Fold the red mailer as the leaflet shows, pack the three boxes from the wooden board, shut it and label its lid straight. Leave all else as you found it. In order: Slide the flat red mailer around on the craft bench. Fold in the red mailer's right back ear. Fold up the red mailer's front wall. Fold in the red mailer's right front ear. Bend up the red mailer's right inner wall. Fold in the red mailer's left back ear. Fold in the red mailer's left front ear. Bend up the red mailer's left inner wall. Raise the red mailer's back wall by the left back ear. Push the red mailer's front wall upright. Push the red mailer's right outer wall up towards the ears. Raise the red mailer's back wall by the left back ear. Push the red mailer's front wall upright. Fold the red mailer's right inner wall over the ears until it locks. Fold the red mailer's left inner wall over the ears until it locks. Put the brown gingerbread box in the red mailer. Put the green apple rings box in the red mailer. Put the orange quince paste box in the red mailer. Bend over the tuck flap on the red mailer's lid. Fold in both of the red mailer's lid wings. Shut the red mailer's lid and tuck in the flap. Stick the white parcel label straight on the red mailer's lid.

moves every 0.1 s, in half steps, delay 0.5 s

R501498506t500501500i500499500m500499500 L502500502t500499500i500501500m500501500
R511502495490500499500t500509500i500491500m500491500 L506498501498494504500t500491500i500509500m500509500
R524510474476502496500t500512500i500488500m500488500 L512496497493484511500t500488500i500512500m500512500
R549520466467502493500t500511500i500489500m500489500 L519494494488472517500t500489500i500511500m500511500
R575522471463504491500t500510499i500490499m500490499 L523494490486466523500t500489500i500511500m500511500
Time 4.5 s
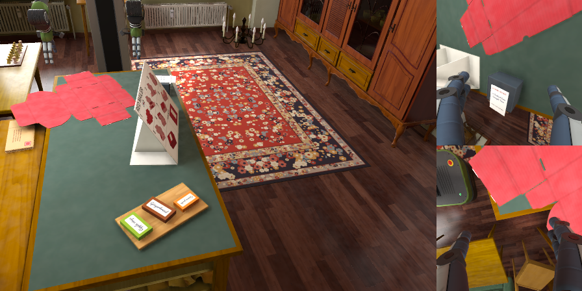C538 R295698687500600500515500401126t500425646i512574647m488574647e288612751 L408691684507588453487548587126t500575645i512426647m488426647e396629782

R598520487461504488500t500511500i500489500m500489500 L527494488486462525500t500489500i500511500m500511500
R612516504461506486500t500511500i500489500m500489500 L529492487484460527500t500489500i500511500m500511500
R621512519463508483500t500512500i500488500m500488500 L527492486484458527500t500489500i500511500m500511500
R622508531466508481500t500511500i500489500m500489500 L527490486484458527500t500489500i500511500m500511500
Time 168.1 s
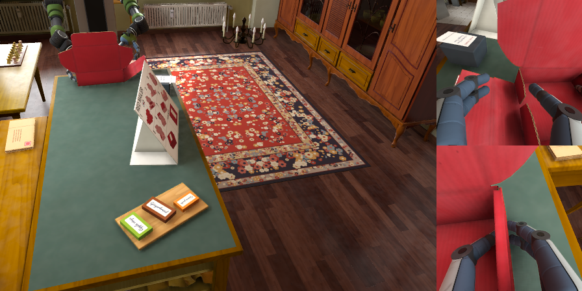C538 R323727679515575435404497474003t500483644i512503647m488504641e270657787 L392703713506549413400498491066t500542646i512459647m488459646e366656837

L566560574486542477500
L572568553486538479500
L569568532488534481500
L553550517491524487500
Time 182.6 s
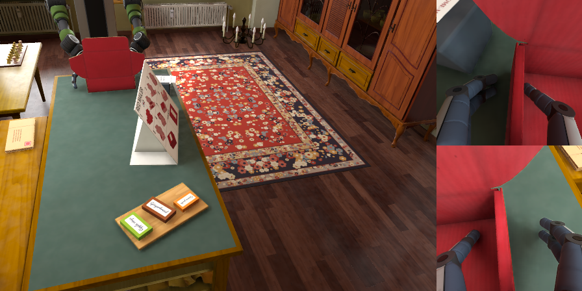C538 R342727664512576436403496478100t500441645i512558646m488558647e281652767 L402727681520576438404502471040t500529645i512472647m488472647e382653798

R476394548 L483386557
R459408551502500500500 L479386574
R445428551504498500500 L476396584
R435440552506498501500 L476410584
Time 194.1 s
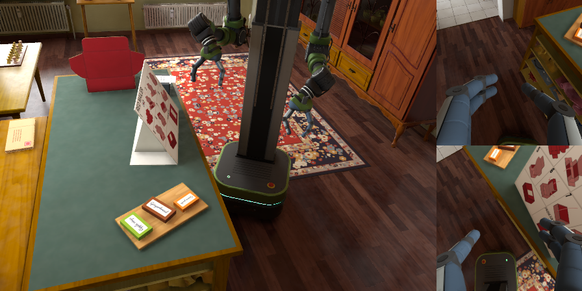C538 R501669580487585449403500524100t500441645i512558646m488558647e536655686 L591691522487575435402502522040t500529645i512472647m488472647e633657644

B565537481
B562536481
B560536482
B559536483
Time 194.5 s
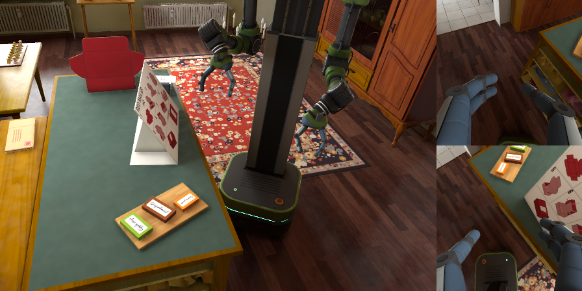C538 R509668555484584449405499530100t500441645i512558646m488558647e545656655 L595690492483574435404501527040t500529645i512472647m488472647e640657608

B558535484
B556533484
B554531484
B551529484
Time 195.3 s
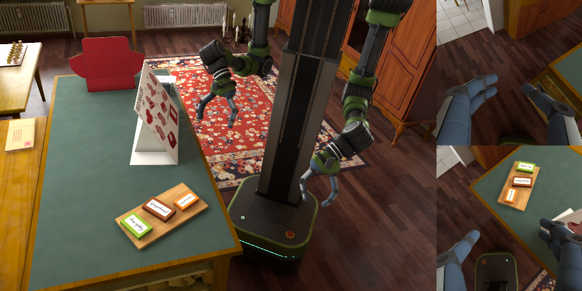C538 R508669503479585452408500540100t500441645i512558646m488558647e556656595 L587691430476575438407502538040t500529645i512472647m488472647e646657537

B537522489
B534520489
B531518490
B528517492
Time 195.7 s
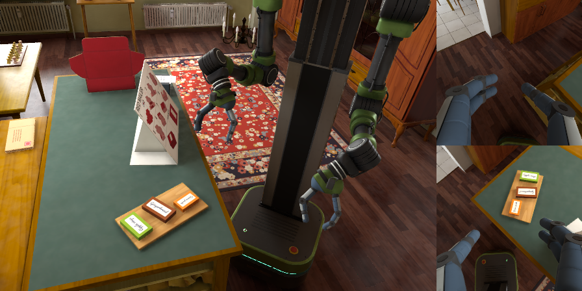C538 R507669486477585452410500544100t500441645i512558646m488558647e559656575 L583691409474575439409502542040t500529645i512472647m488472647e647657513

B525515493
B521513494
B518511495
B514509496
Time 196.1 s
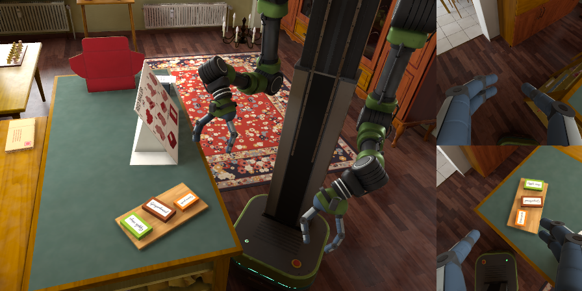C538 R506669471475585453412500547100t500441645i512558646m488558647e561656560 L579691392472575440410502544040t500529645i512472647m488472647e646657495

B511506496
B507504497
B504502499
hold
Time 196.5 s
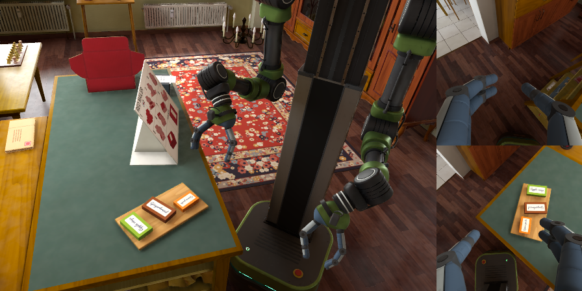C538 R506669462474585454412500548100t500441645i512558646m488558647e562656552 L577691383471575440411502546040t500529645i512472647m488472647e646657486

hold
hold
hold
hold
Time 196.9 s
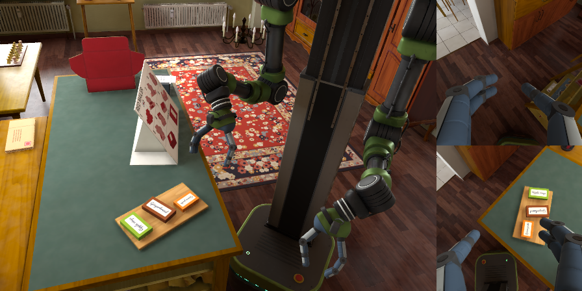C538 R505669458474585454413500549100t500441645i512558646m488558647e562656547 L576691377470575441412502547040t500529645i512472647m488472647e646657480

R480520498509502495500t500496500i500504500m500504500
R458540496517502490500t500488500i500512500m500513500
R438558494526504484500m500512500
R428566491528504482500
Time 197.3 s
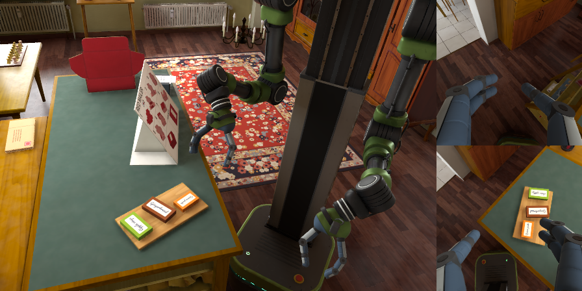C538 R505669458474585454413500549100t500441645i512558646m488558647e562656547 L576691377470575441412502547040t500529645i512472647m488472647e646657480

R423572491530504481500
R419574491532504481500
R421574491532504481500
R423572491532506481500
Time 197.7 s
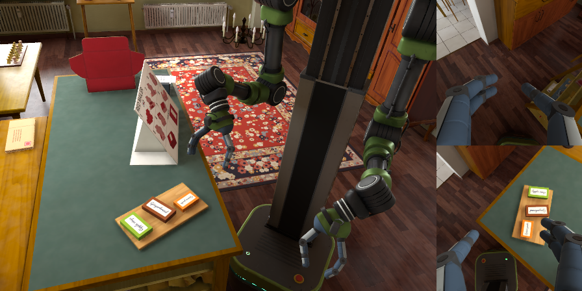C538 R503671458475587457413500550109t500436645i512563647m488562647e560657544 L576691377470575441412502547040t500529645i512472647m488472647e646657479

R421574491532506481500
R419576491532506481500
R421576491532504481500
R423574491532504483500
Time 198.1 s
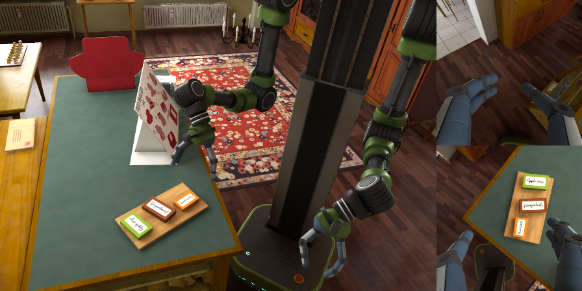C538 R491683456484594471414501552124t500429645i512570646m488570647e548657534 L576691377470575441412502547040t500529645i512472647m488472647e646657479

R424570491530504483500
R432564492528504484500
R452544496519502488500
R476524500
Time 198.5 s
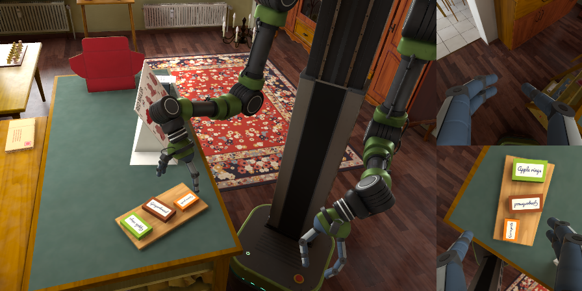C538 R477697455495599491416501555125t500429645i512570646m488570647e530654521 L576691377470575441412502547040t500529645i512472647m488472647e646657480

R492508501504500498500
hold
hold
hold
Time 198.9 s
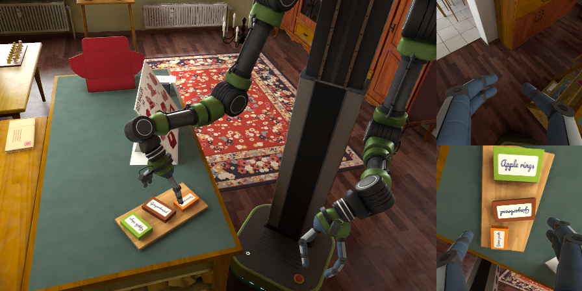C538 R465708453505600507417501556124t500429645i512570646m488570647e516647510 L576691377470575441412502547040t500529645i512472647m488472647e646657480

hold
hold
R502526500
R502550500
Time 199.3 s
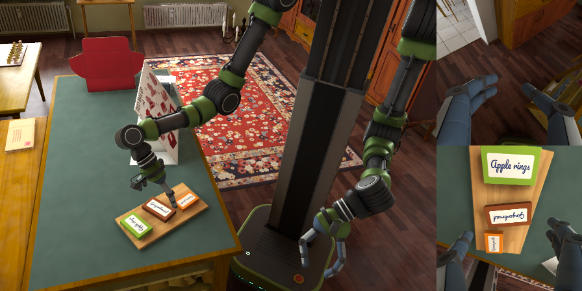C538 R463710453507599510418500557124t500429645i512570646m488570647e514645509 L576691377470575441412502547040t500529645i512472647m488472647e646657480

R502564500
R500562500
R500554500
R502548502
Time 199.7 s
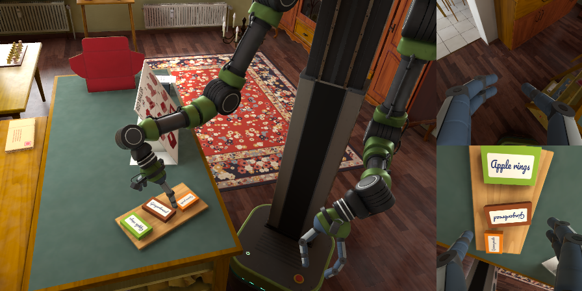C538 R463710453507599510417500556124t500429645i512570646m488570647e514645509 L576691377470575441412502547040t500529645i512472647m488472647e646657480

R504534502
hold
hold
hold
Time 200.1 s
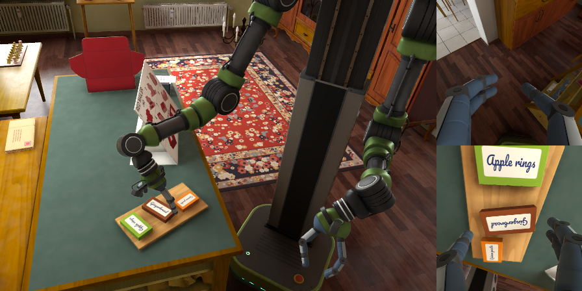C538 R463718453507599510417500556124t500429645i512570646m488570647e512644508 L576691377470575441412502547040t500529645i512472647m488472647e646657480

hold
hold
hold
hold
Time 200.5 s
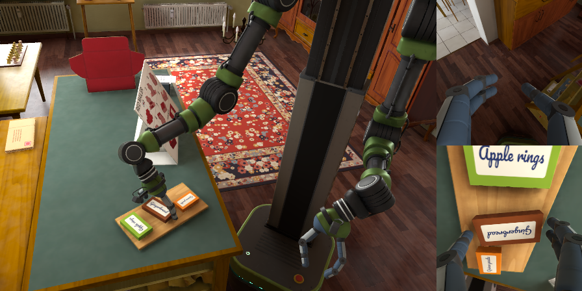C538 R463725453507599510418500557124t500429645i512570646m488570647e511643507 L576691377470575441412502547040t500529645i512472647m488472647e646657480

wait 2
Rt500506500i500494500m500495500
hold
Rt500505500i500495500m500495500
Rt500505500i500495500m500496500
Rt500505500i500495500m500496500
Rt500505500i500495500m500496500
Rt500502500i500499500m500496500
Rt500499500m500496500
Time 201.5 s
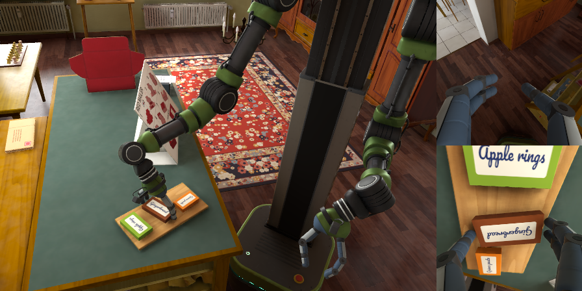C538 R463725453507599510417500556113t500435645i512564647m488565647e511643507 L576691377470575441412502547040t500529645i512472647m488472647e646657480

Rt500504501i500497501m500499500
Rt500509501i500493501m500496501
Rt500514501i500491501m500494501
Rt500512501i500491501m500492501
Rt500511501i500489501m500491501
hold
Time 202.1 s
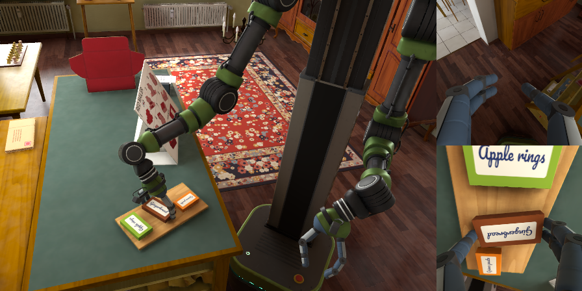C538 R463725453507599510417500556106t500438645i512561646m488561647e511643507 L576691377470575441412502547040t500529645i512472647m488472647e646657480

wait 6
R502486500
R502464500
R500436502500502500500
R497410508500506500500
R488400519500516500500
R477400534500530500500
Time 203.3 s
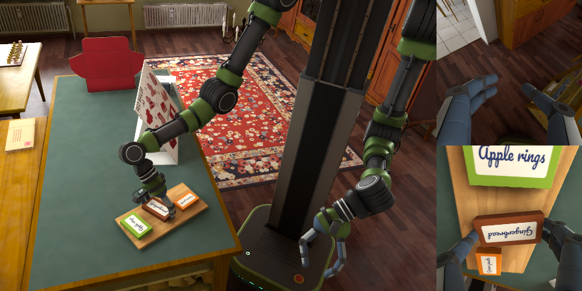C538 R463725453507599510417500556102t500441645i512560646m488560647e511643507 L576691377470575441412502547040t500529645i512472647m488472647e646657480

R466408547502542500500
R459414552502548500500
R455416554502550500500
R455418554500552500500
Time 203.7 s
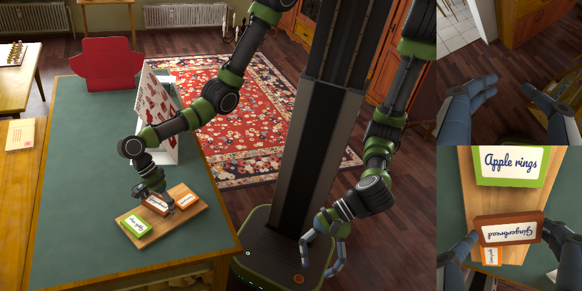C538 R463718453507599510418500557102t500441645i512560646m488560647e513645508 L576691377470575441412502547040t500529645i512472647m488472647e646657480

R455418554500552500500
R455416552502552500500
R455416552502552500500
R455416554502552502500
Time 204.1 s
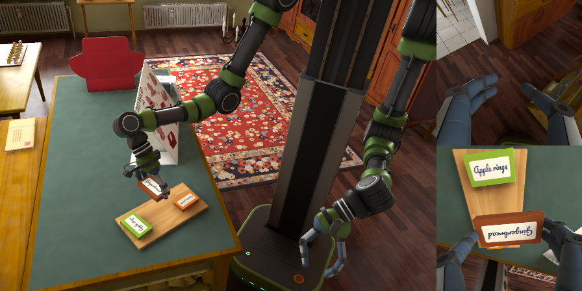C538 R457701460509599508432500574102t500441645i512560646m488560647e514647514 L576691377470575441412502547040t500529645i512472647m488472647e646657480

R457418554502552502500
R457418556500552502500
R459420558500552500500
R460422561500552500500
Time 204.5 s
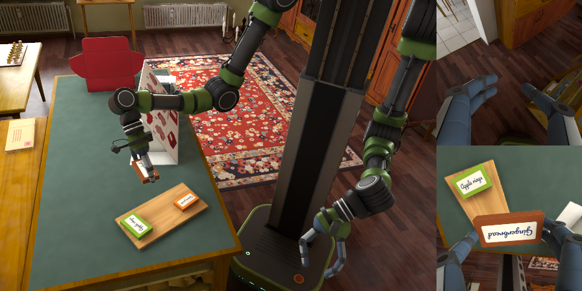C538 R451690467511599506453500588102t500441645i512560646m488560647e513647518 L576691377470575441412502547040t500529645i512472647m488472647e646657480

R462426561502552500500
R462428563502552500500
R464430565500552500500
R466432567500552500500
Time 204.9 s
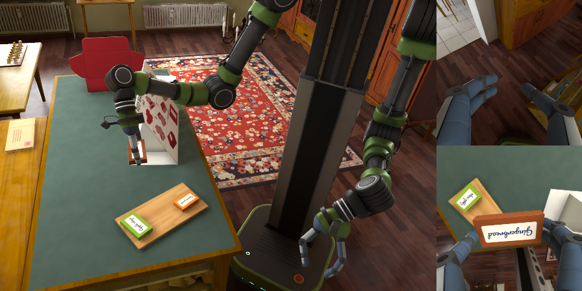C538 R444677475511599504479499598102t500441645i512560646m488560647e511647521 L576691377470575441412502547040t500529645i512472647m488472647e646657480

R468436569500552500500
R469438572500552502500
R471440576500552502500
R473442578500552502500
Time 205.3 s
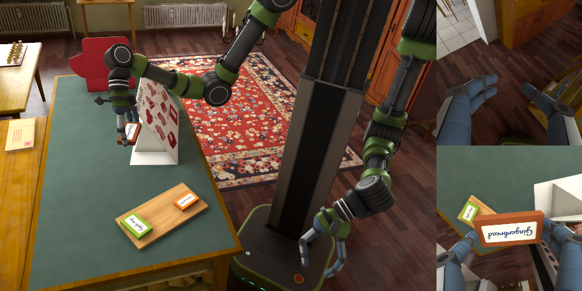C538 R437666485512599500507499600102t500441645i512560646m488560647e507646524 L576691377470575441412502547040t500529645i512472647m488472647e646657480

R473444578500552500500
R473444580500550500500
R475446580500552500500
R475446580500552500500
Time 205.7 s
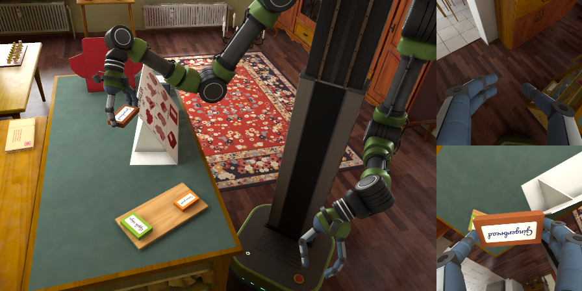C538 R431656495512599497535499594102t500441645i512560646m488560647e504644527 L576691377470575441412502547040t500529645i512472647m488472647e646657480

R476448582500552500500
R476448582500552502500
R479450580500550502500
R479454572500546502500
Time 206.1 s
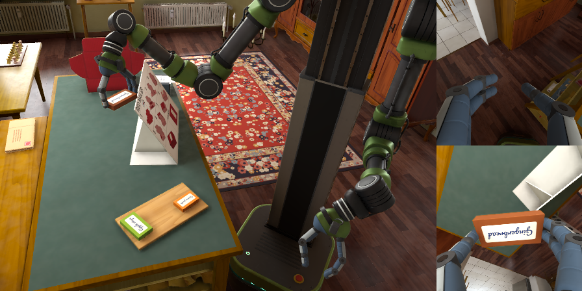C538 R426646509510599493562500578102t500441645i512560646m488560647e500642533 L576691377470575441412502547040t500529645i512472647m488472647e646657480

R485462559500536500500
R491476537500524500500
hold
R501494506502504500500
